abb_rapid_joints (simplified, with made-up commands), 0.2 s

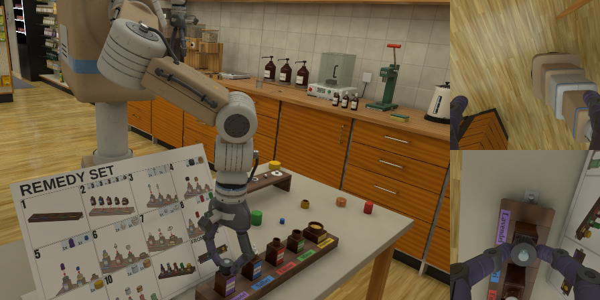R joints 114 116 -137 86 -64 -9 -52, 87 -638 91, 1 0 -100, -42 91 0, 23, tips 0 -21 145, 0 18 145. L joints -26 147 34 114 -59 40 -113, 344 322 418, 0 0 -100, 0 -100 0, 126, tips 0 75 146, 0 -74 147. Torso joints 687. Base. Camera -230 -1170 547, 46 82 -33, 88 -47 6
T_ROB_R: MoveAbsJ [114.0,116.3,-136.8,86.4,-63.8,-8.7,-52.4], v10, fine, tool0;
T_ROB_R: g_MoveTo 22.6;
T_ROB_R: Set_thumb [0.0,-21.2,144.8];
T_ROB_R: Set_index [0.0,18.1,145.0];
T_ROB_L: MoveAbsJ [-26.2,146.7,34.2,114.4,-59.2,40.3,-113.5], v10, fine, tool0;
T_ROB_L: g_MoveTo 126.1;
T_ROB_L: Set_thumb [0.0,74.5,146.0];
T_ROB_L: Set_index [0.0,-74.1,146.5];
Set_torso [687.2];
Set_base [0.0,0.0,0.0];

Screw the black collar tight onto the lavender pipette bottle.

T_ROB_R: MoveAbsJ [119.7,118.6,-136.5,85.4,-69.1,-12.2,-25.5], v150, fine, tool0;
T_ROB_R: g_MoveTo 7.8;
T_ROB_R: Set_thumb [0.0,-7.0,139.8];
T_ROB_R: Set_index [0.0,-1.7,137.0];
T_ROB_L: MoveAbsJ [-26.0,146.8,34.2,114.3,-59.3,40.5,-113.6], v10, fine, tool0;
Set_torso [685.7];
